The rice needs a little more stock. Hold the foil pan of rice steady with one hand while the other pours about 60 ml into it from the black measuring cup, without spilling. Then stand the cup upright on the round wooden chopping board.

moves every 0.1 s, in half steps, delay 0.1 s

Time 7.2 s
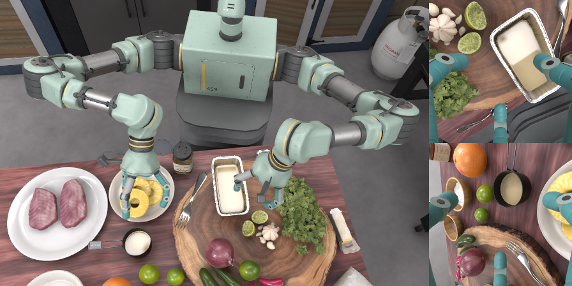C559 R454718333492574434529565570105t500439646i552530646m447530646e396673402 L530712343476597498403476491084t500550647i543476647m457475646e607670370

R487526467487478522500 L494510499
R491520477488484518500 L496508499
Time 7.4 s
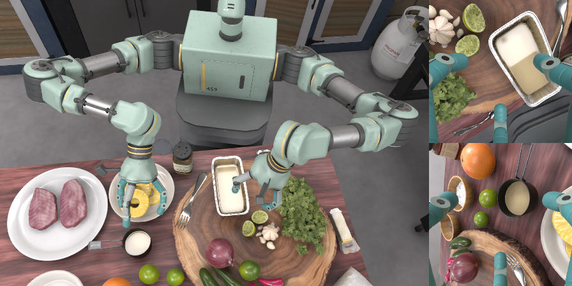C559 R453721329491570429517571569105t500439646i552530646m447530646e395675401 L529713343475597497404475490084t500550647i543476647m457475646e607671370

R494510487493492511500 L496504501500500502500
R497504496497496505500
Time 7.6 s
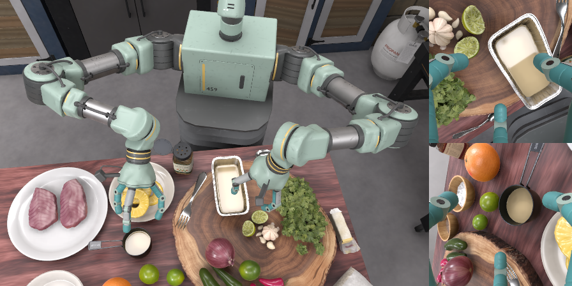C559 R452722327491568427510574567105t500439646i552530646m447530646e394677401 L528714342475597497404475490084t500550647i543476647m457475646e607672369

R500498500
hold
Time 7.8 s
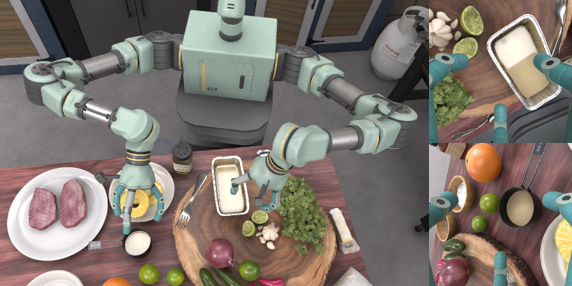C559 R452723326491567426508574566105t500439646i552530646m447530646e394678401 L528714342474597497404474490084t500550647i543476647m457475646e607672369

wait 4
R501494504 L503496504
hold
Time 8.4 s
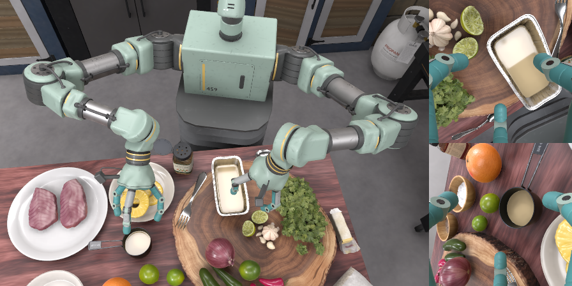C559 R452723326491567426508574566105t500439646i552530646m447530646e394678401 L528714342474597497404474490084t500550647i543476647m457475646e607672369

hold
hold
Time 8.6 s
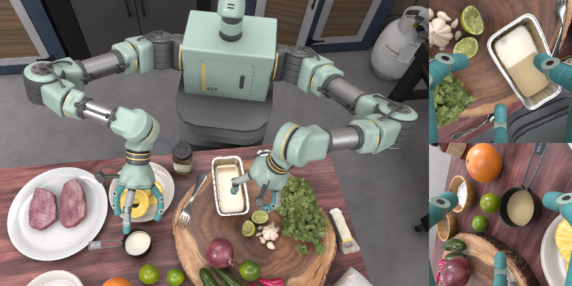C559 R452722326491567426508574566105t500439646i552530646m447530646e394678401 L528714342474597497404474490084t500550647i543476647m457475646e607672369

R501514492 L496516503t500498500i498501500m502501500
R499534480 L494536503t500489500i491505500m509506500
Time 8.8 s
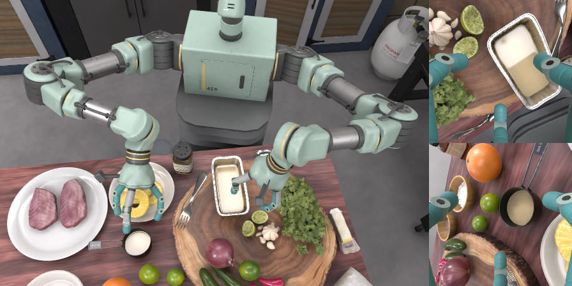C559 R452722326491567426508574566105t500439646i552530646m447530646e394678401 L528714342474597497404474490083t500550647i543476647m457475646e607672369

R499556466 L492556501t500488500i490506500m510506500
R498564458 L492560501500498500500t500488500i489506500m510506500
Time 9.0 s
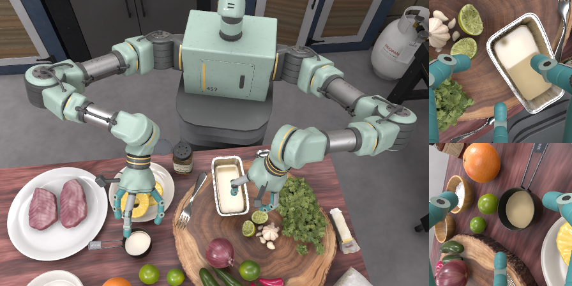C559 R451726324491567426508574566105t500439646i552530646m447530646e394680400 L528718343474597497404474490072t500544647i538478647m462478647e607674368

R498564458e516538472 L494554501t500487500i489506500m510506500
R497556460e513538476 L496540503t500487500i489506500m510506500
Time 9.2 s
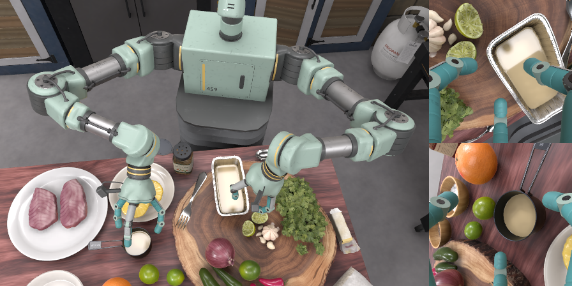C559 R451735319491567427508574567105t500439646i552530646m447530646e396686396 L527725342475597497404474489055t500535647i530482647m469482647e608679367

R498542468e511532480 L499522504t500487500i489506500m510506500
R497532476 Lt500487500i489507500m511506500
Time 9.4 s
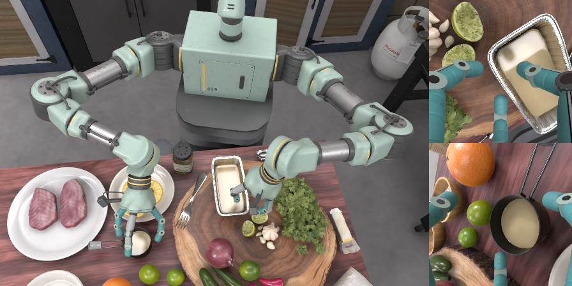C559 R451738316491567426508574567105t500439646i552530646m447530646e396687395 L526728342475597497404474489043t500528647i526485647m473485647e608680366

R498516486 L500500502t500487500i489507500m511506500
Li489507500m511506500
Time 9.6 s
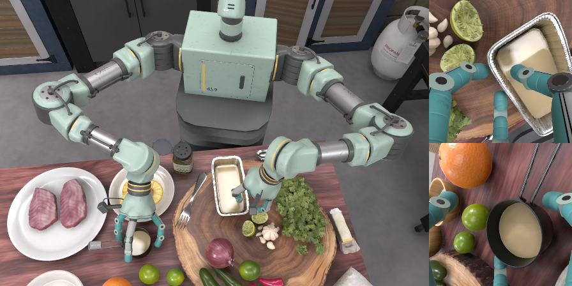C559 R451741313491567426508574567105t500439646i552530646m447530646e397689394 L526728343474597497404474489028t500520647i519489647m479488647e608681366

Lt500494499i494503499m509505499
Lt500499499i495502499m505503499
